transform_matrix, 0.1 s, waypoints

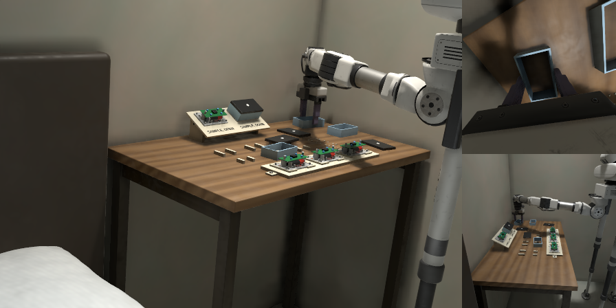R 860 -284 25, -2 -1 -100, -98 19 2, 57. Base. Camera -472 1489 480, 67 -70 -27, -70 -71 9
matrix: -0.191 -0.981 -0.019 0.860 -0.982 0.191 -0.008 -0.284 0.012 0.018 -1.000 0.025; gripper: 0.057
base: 0.000 0.000 0.000

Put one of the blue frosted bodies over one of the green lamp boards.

matrix: -0.191 -0.981 -0.019 0.853 -0.982 0.191 -0.008 -0.277 0.012 0.017 -1.000 0.045; gripper: 0.054
